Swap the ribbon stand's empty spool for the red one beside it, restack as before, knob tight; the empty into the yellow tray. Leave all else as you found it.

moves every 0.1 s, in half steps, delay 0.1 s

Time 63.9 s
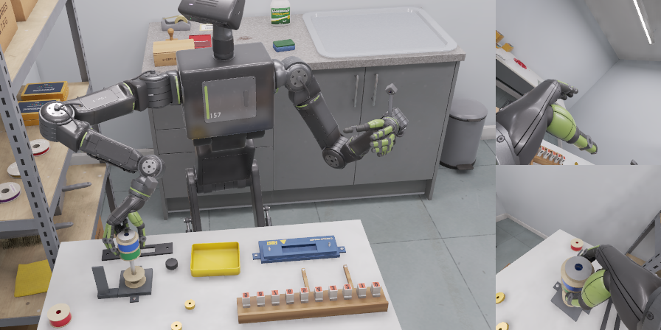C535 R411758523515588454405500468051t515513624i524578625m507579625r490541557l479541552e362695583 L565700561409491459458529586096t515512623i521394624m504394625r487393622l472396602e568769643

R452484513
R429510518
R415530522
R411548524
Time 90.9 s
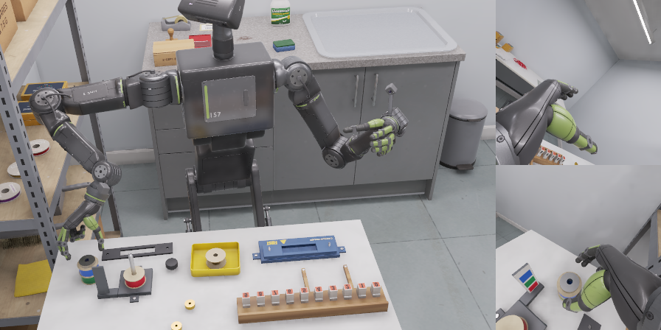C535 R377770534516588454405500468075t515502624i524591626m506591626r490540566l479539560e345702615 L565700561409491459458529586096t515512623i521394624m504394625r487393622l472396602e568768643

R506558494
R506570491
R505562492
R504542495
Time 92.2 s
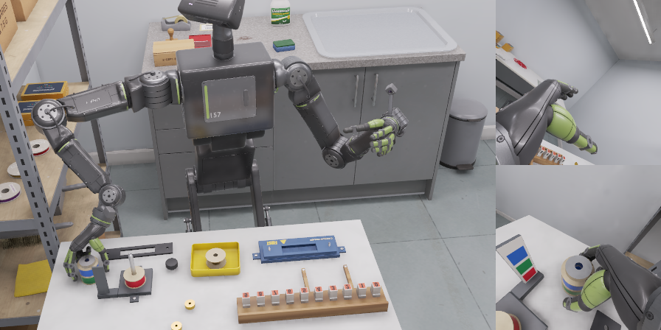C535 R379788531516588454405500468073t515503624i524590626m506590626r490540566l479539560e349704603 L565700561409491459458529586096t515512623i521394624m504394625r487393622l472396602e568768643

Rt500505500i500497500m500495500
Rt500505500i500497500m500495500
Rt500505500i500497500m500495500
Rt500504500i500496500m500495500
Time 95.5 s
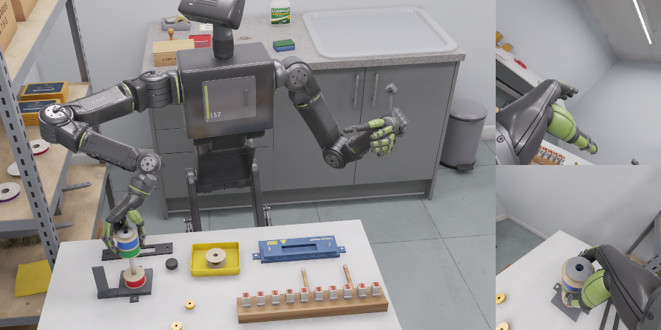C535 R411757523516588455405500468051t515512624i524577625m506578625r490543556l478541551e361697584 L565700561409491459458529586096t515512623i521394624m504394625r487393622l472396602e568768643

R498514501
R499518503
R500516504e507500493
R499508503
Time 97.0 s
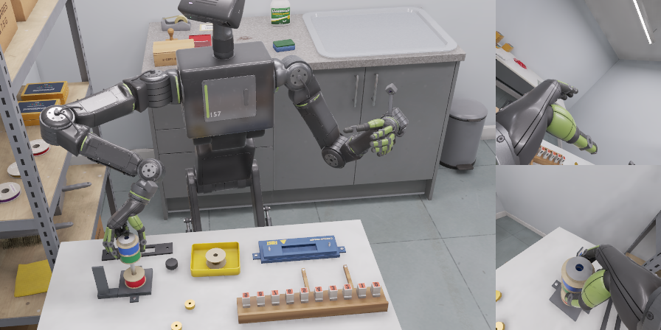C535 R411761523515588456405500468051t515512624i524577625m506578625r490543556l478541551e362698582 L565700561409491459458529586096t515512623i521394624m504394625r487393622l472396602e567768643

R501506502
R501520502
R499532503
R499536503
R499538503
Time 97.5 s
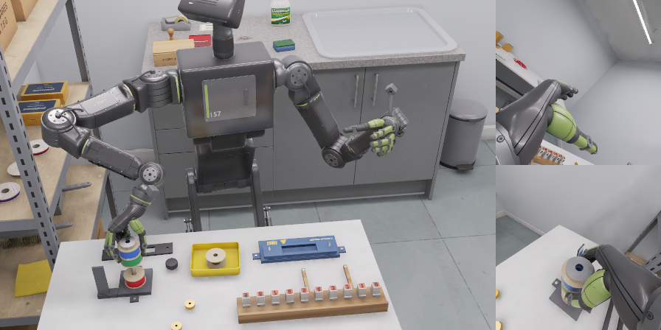C535 R411766523515588456405500468051t515512624i524577625m506578625r490543556l478541551e363700581 L565700561409491459458529586096t515512623i521394624m504394625r487393622l472396602e567768643

R501536502
R501534502
R501530502
R499520503
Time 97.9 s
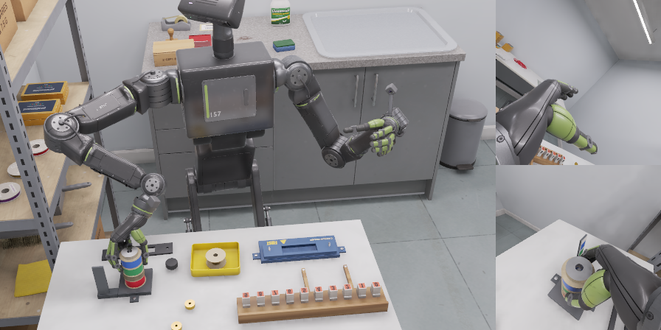C535 R411774523515588456405500468051t515512624i524577625m506578625r490543556l478541551e364703580 L565700561409491459458529586096t515512623i521394624m504394625r487393622l472396602e567768643

hold
hold
hold
hold
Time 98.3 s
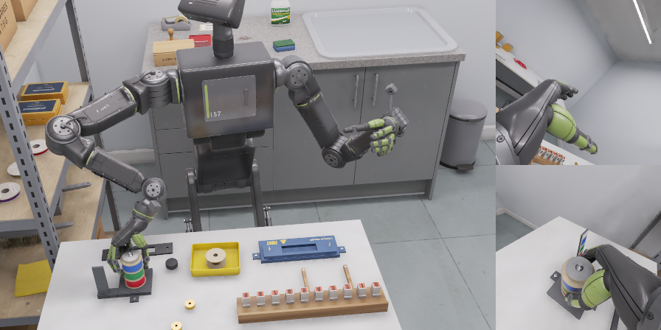C535 R411777523515588456405500468051t515512624i524577625m506578625r490543556l478541551e365704579 L565700561409491459458529586096t515512623i521394624m504394625r487393622l472396602e567768643

Rt500510499i499495499m500496499
Rt500501500i500499500m500499500
Rt500498500i500502500m500502500
Rt500496500i500504500m500504500
Rt500491500i500512500m500511500r500499502l500499502
R500494504500498500500t500491500i500512500m500512500r500497503l500499504
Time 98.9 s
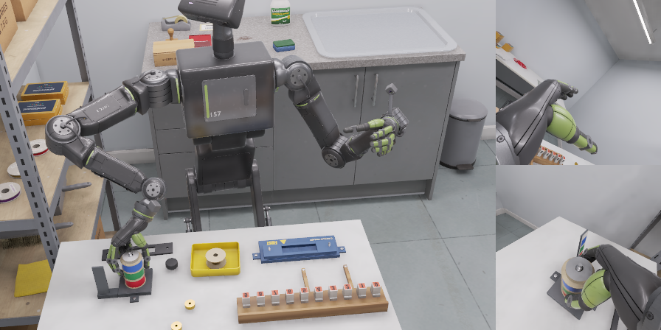C535 R411777523515588456405500468058t515508624i524581625m506581625r490543556l478541551e365704579 L565700561409491459458529586096t515512623i521394624m504394625r487393622l472396602e567768643

R496476517t500495500m500508500r500499505l500499503
R492454533501498502500t500499500r500499503l501499505
R493434549504492502500t500501500
R500424557509484504500r500500502l501499504
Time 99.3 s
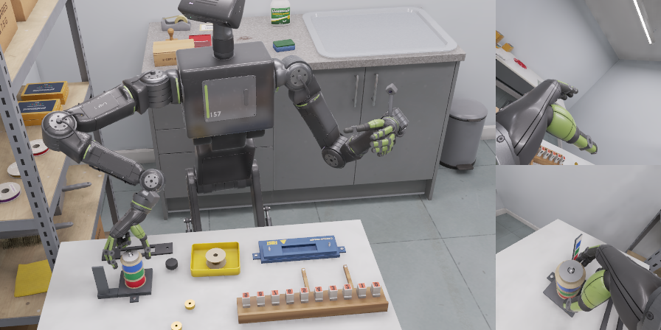C535 R410771528516589457406500466075t515501624i524591625m506591625r490541561l478540557e362703582 L565700561409491459458529586096t515512623i521394624m504394625r487393622l472396602e567768643

R512432547513476506500r500500502l500500502
R524448532514470508500r500500502
R530466519517466508500r500500502e500478504
R532476511515466509500r500500502e506478494 Le500502500
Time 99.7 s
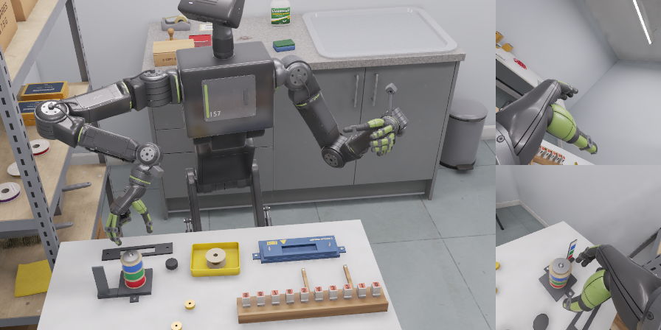C535 R413758537518593468414499449075t515502624i524592625m506591625r490541563l478539559e357698589 L565700561409491459458529586096t515512623i521394624m504394625r487393622l472396602e567768643

R535484507513468510500r500500502
R537488503513468510500
R538498500515468512500
R537500499513468513500
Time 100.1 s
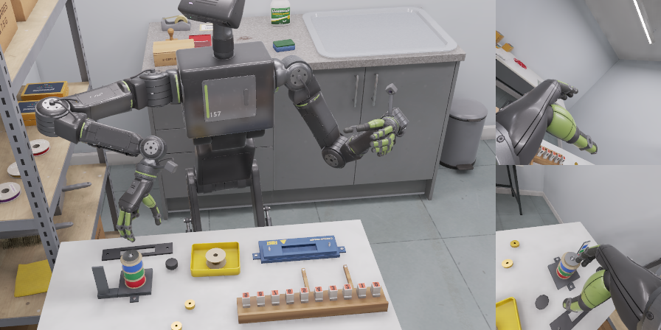C535 R421755538516597483429500429075t515502624i524592625m506591625r490541565l478539559e359694587 L565700561409491459458529586096t515512623i521394624m504394625r487393622l472396602e567768643

R537506499510468513500
R538514500510468513500
R538530500509468515500
R538548500508468514500
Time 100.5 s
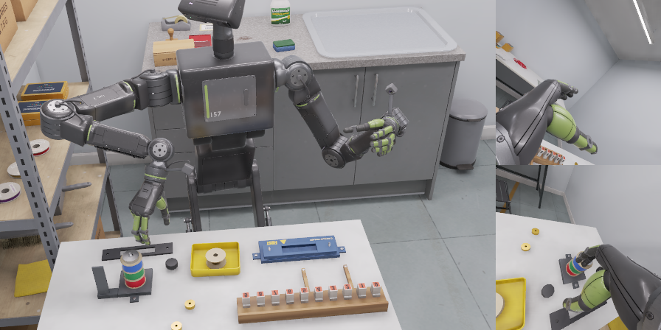C535 R429758538509599495448500415075t515502624i524592625m506591625r490541565l478539559e364692581 L565700561409491459458529586096t515512623i521394624m504394625r487393622l472396602e567768643

R532572499506472513500
R524588501504478510500e537528465
R514582503503488505500
R505560504501496502500
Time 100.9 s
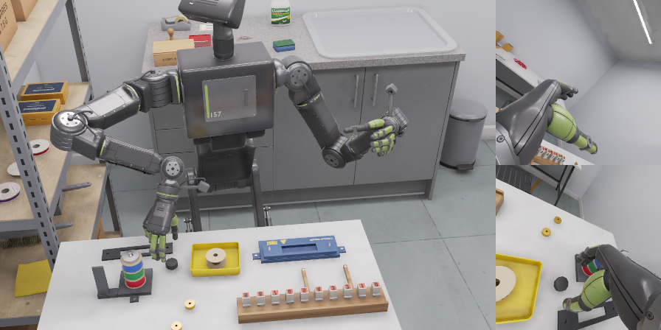C535 R435775538500600500465500406075t515502624i524592625m506591625r490541565l478539559e372696573 L565700561409491459458529586096t515512623i521394624m504394625r487393622l472396602e568768643

R499530503
hold
R498498501
hold
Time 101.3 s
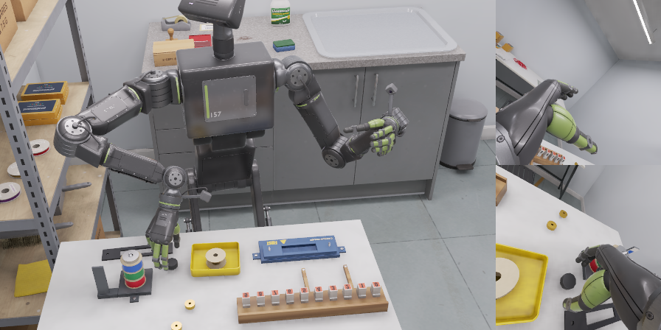C535 R435781538500600500466500406075t515502624i524592625m506591625r490541565l478539559e374700571 L565700561409491459458529586096t515512623i521394624m504394625r487393622l472396602e568768643

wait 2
R501514502t500511500i500488500m500488500
R503528501
R503532501t500502500i499500500m500498500
R501528502t501505500i500498500m500498500
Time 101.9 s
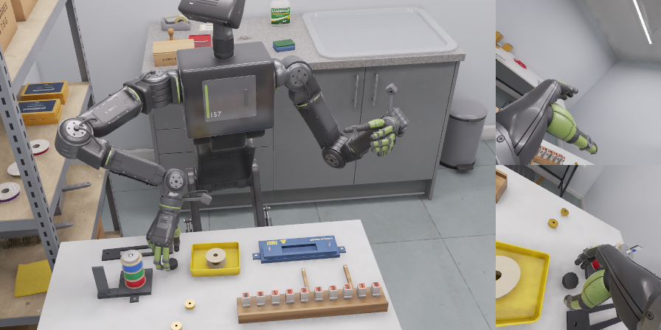C535 R435784538500600500466500406057t515510625i524582625m506582625r490541565l478539559e375702570 L565700561409491459458529586096t515512623i521394624m504394625r487393622l472396602e568768643

R499516503t500503500i500497500m500498500
Ri500496500
Rt500503500m500498500
Rt501510499i500495500m500495499r500500498l501500498
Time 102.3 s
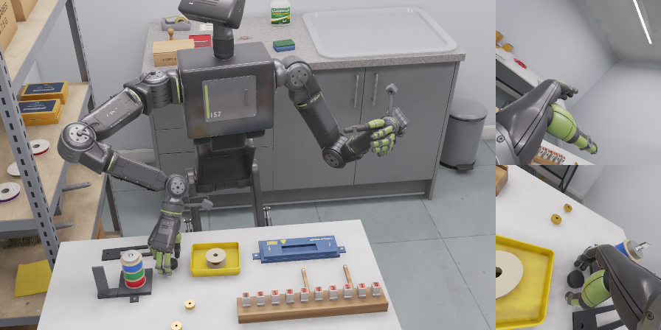C535 R436788538500600500466500406053t515513625i524581626m506581625r490541565l478539559e376704569 L565700561409491459458529586096t515512623i521394624m504394625r487393622l472396602e568768643

Rt500502500i500498500m500499500r500499500l501500500
Rt500502500i500496500m500496500r500499501
Rt499503500i500495500m500496500r500500502
Ri500495500
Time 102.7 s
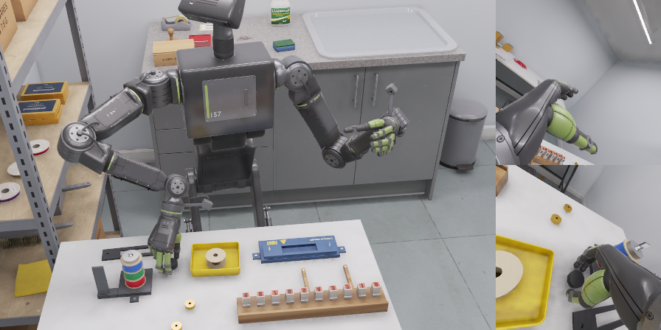C535 R436788538500600500466500406044t515518624i523577626m506577625r490540565l479539559e376704569 L565700561409491459458529586096t515512623i521394624m504394625r487393622l472396602e568768643

Rt500504500i500494500m501496500
Rt500504500i500494500m501496500
Ri500494500m500496500
Rt500504500i500494500m500496500
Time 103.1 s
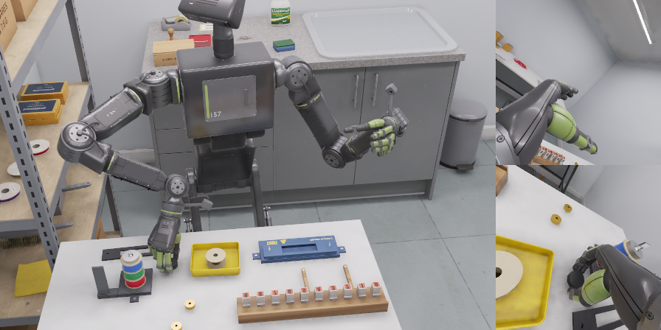C535 R436788538500600500466500406033t515523624i524570626m507571625r490540566l479539559e376704569 L565700561409491459458529586096t515512623i521394624m504394625r487393622l472396602e568768643

Rt500499500i500500499m500496501
Rt500502499i500498499m500501500
Rt501507499i500495499m500499499r500500499
Rt501513497i499493499m500497498r500500497l500500497
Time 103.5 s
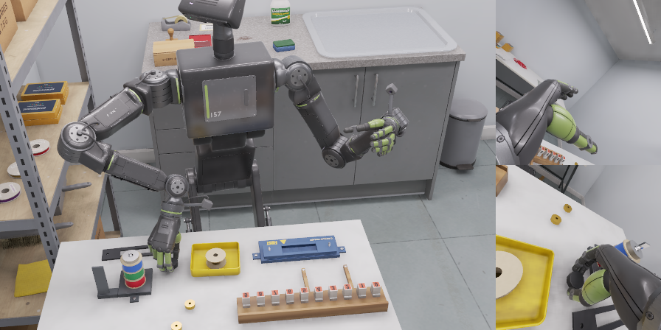C535 R436788538500600500466500406032t515522625i524568625m507568626r490540566l479539559e376704569 L565700561409491459458529586096t515512623i521394624m504394625r487393622l472396602e568768643

Rt501511498i499494499
Rr500500497
R498494501i499493498m500496499r500500497l501500498
R498472501r500500497l501501498
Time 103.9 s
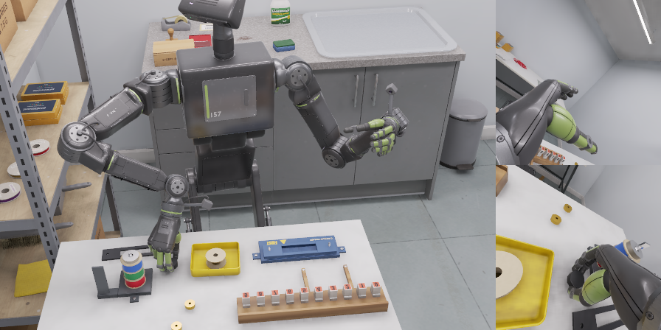C535 R436788538500600500466500406029t515524624i524567626m507569625r490540563l479539557e376704569 L565700561409491459458529586096t515512623i521394624m504394625r487393622l472396602e568768643

R498446501r500500497l500501498
R494420499t502511498r500500497l500500498
R489404493500498500500l500500498
R478400488500496500500r500501498l500501498
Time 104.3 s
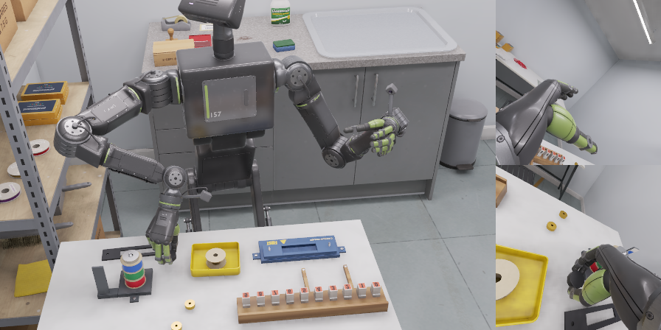C535 R435778538500600500466500406029t515524624i524567625m507569625r490540560l479540554e374699571 L565700561409491459458529586096t515512623i521394624m504394625r487393622l472396602e568768643

R464406480500496500500m499496499l500501498
R446422470500494500500t501512498r499501498
R431442460500490500500r499501499l500501499e448482560
R423464456500490500500t501512497i499493498
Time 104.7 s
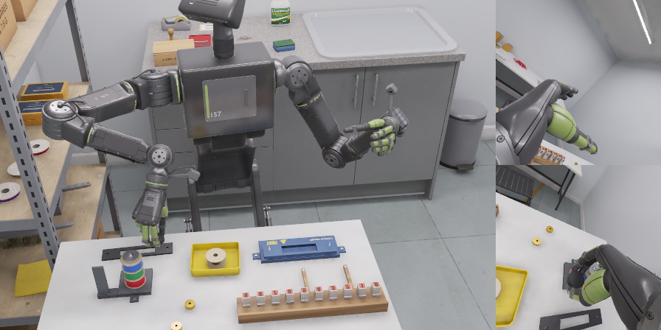C535 R428758533500600500469500405029t515524624i524567625m506568625r490541557l479541552e364691581 L565700561409491459458529586096t515512623i521394624m504394625r487393622l472396602e567768643

R425480455500490500500t501513497i499492498m500495498r500502499
R445502468
R472516485498496501500
R491514496
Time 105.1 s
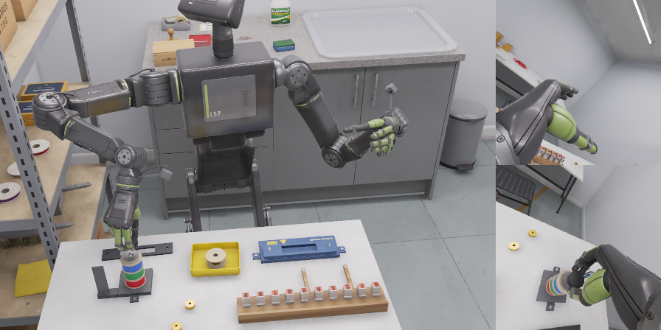C535 R414753525500600501475501403029t515524624i524567625m506568625r490542556l478542551e356691591 L565700561409491459458529586096t515512623i521394624m504394625r487393622l472396602e567768643

hold
hold
hold
R501500502
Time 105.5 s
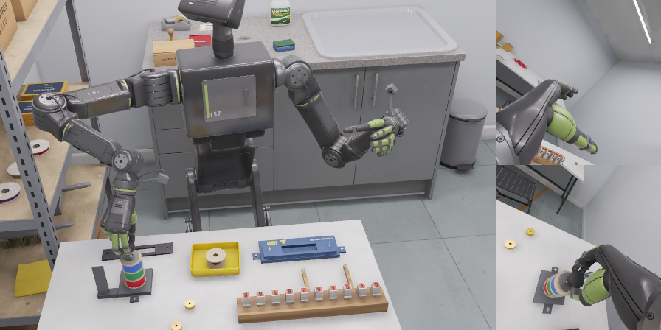C535 R412756523500600500476500403029t515524624i524567625m506568625r490543556l478542551e356692591 L565700561409491459458529586096t515512623i521394624m504394625r487393622l472396602e567768643

R503502501
R503504501
R501504502
R499506503
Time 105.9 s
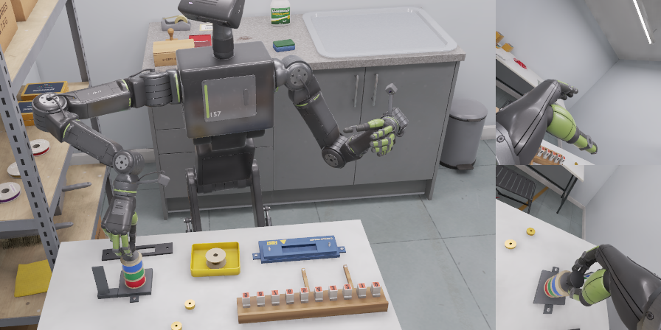C535 R412757523500600500476500403029t515524624i524567625m506568625r490543556l478542551e356692591 L565700561409491459458529586096t515512623i521394624m504394625r487393622l472396602e567768643

R499508503
R499506503
hold
hold
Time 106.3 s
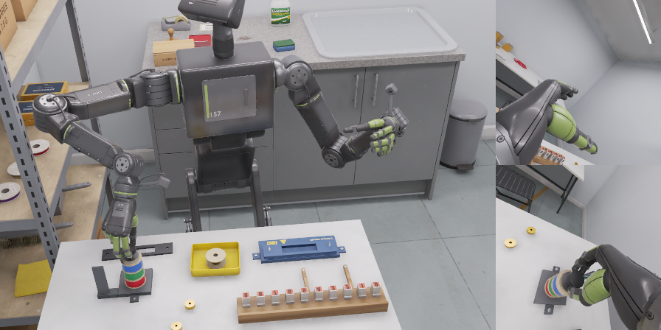C535 R412759523500600500476500403029t515524624i524567625m506568625r490543556l478542551e356693591 L565700561409491459458529586096t515512623i521394624m504394625r487393622l472396602e567768643

R499500503500544500500t502515496i498490497m500494498
R499500503500588500500t502522494i498487496m500491497e552484433
R499500503500606500500
R499500503501608502500
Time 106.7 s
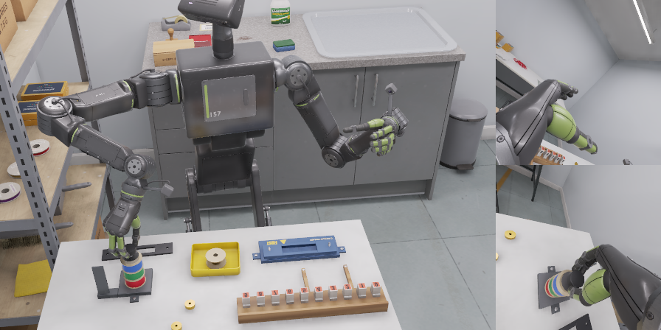C535 R412759523501600500439500420028t514525624i524567625m506568625r490543556l478542551e361692584 L565700561409491459458529586096t515512623i521394624m504394625r487393622l472396602e567768643

R499500506501608502500t503522493m500491497
R499500506500608500500e567502445
R499500506500606500500e568486454
R499500506500606500500e566476462
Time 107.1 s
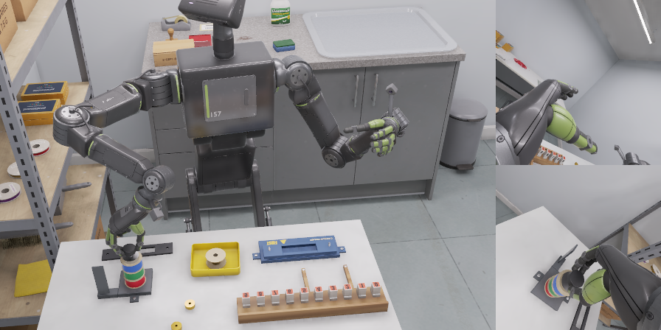C535 R412759523501600500401501488028t515525624i525567625m506568625r490543556l478542551e375691570 L565700561409491459458529586096t515512623i521394624m504394625r487393622l472396602e567768643

R500500504500606500500e560482468
R500500504500608500500
R499500503500608500500e530514484
R500500504500606500500
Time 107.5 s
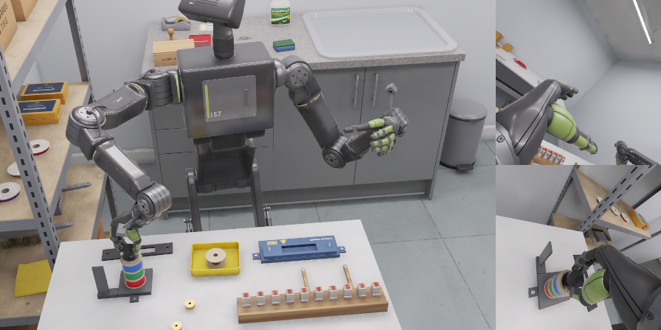C535 R412759523499600500422500562028t516525624i525567625m506568625r490543556l478542551e387688564 L565700561409491459458529586096t515512623i521394624m504394625r487393622l472396602e567768643

R500500504499606498500
R500500504499606498500
R499500503499608498500
R499500503497608499500
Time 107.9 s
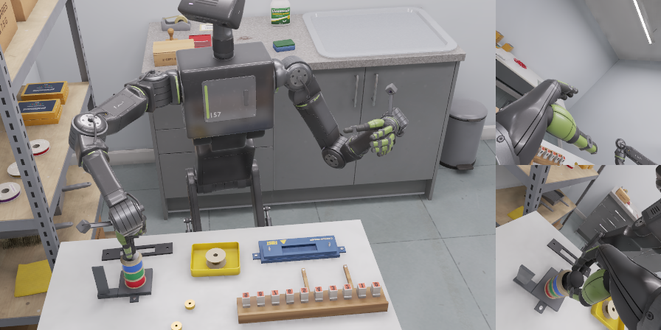C535 R412759523499600500488499599028t516525624i525566625m506568624r490543556l478542551e388693563 L565700561409491459458529586096t515512623i521394624m504394625r487393622l472396602e567768643

R499500503497608499500e452506525
R501500502497608499500
R501500502497608499500
R500500500497608499500
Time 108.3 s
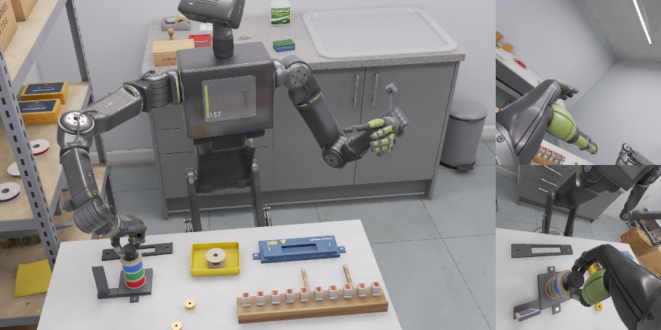C535 R412759523499600500563500578028t515525624i525566625m506568624r490543556l478542551e378694568 L565700561409491459458529586096t515512623i521394624m504394625r487393622l472396602e568768643

R498500501497608499500
R498502501497608499500
R498502501497608499500
R498500501497606499500
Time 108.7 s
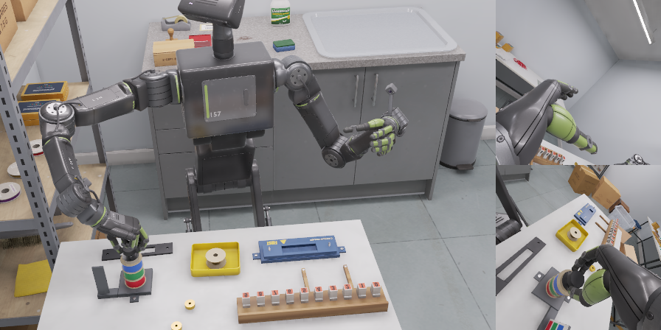C535 R412759524499600501599501510028t514525624i525566625m506568624r490543556l478542551e362695582 L565700561409491459458529586096t515512623i521394624m504394625r487393622l472396602e568768643

R498500501497594499500
R498502501498584501500
R498500501498568501500
R498500501497540499500
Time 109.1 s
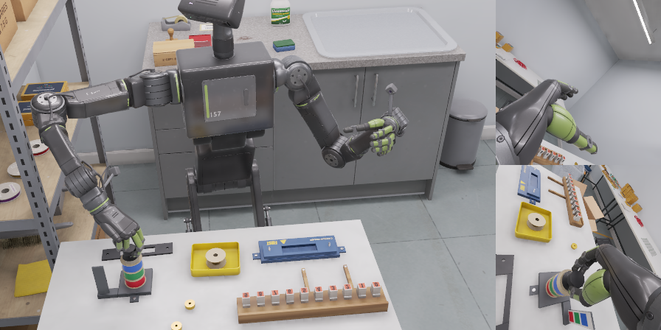C535 R412759524500600501588501452028t514525624i525566625m506568624r490543556l478542551e353694596 L565700561409491459458529586096t515512623i521394624m504394625r487393622l472396602e568768643

hold
hold
R497498499500498500500t504520495m500492498
R497498499500494500500t502509498i499495499m500496499
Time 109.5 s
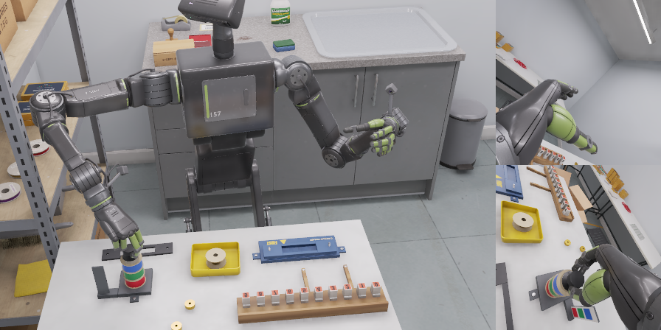C535 R412759523500600500578500437028t514525624i525566625m506568625r490543556l478542551e351695598 L565700561409491459458529586096t515512623i521394624m504394625r487393622l472396602e568768643

R497498499499488503500t500499500i500501500m500501500
R497498502499480503500t499498500i500503500m500503500
R497500502500454500500t498496500i500504500m500505500
R498500501500426500500t499492500i499509500m500509500r500499502l500499501
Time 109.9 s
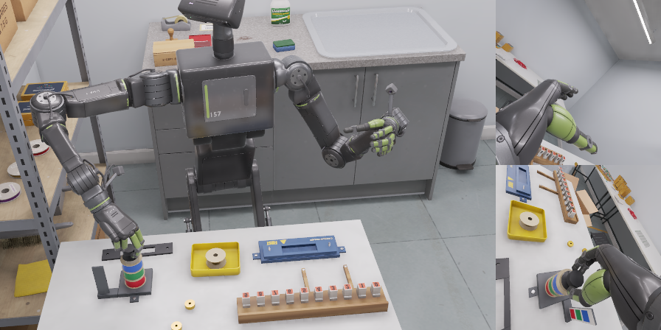C535 R412759523500600500585500447033t515523624i525570625m506571625r490543556l478542551e352695597 L565700561409491459458529586096t515512623i521394624m504394625r487393622l472396602e568768643

R501498502500410500500t500494500i499509500m500508500r500499504l501498505
R503496501500400500500i499506500m500503500l500499503
R504496502500396500500t501499500i500501500r500498506l500499505
R504496502500394500500i500499500l500499504
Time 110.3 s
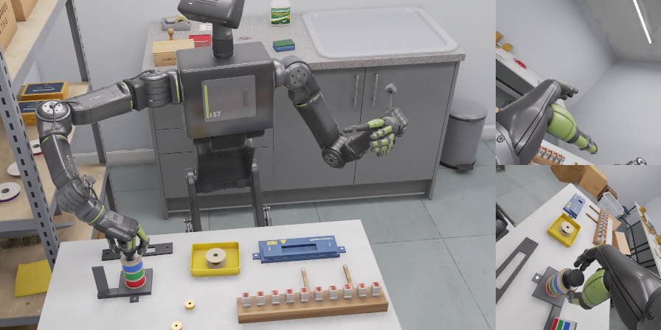C535 R411759523500600500599500513047t514517624i524579625m506578625r490542560l478540555e359696586 L565700561409491459458529586096t515512623i521394624m504394625r487393622l472396602e567768643

R502498503500394500500r500499505
R502498503500394500500r500500502l501499502e580496432
R501498502501394502500r500500502
R501496502499396503500
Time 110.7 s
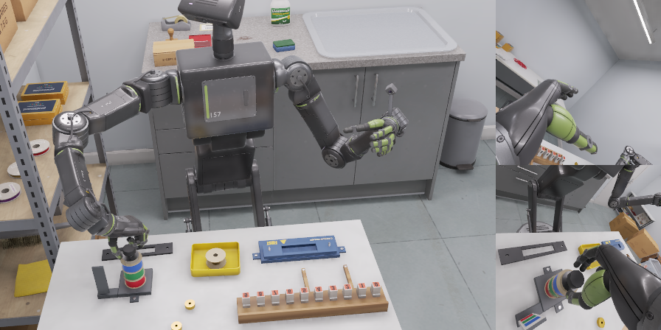C535 R412759523501600500562499579047t515516624i524578625m506577625r490540565l479539559e374696571 L565700561409491459458529586096t515512623i521394624m504394625r487393622l472396602e568768643

R499498503499396503500
R498496504498394501500
R499496503500394500500e538480481
R499498503501394502500
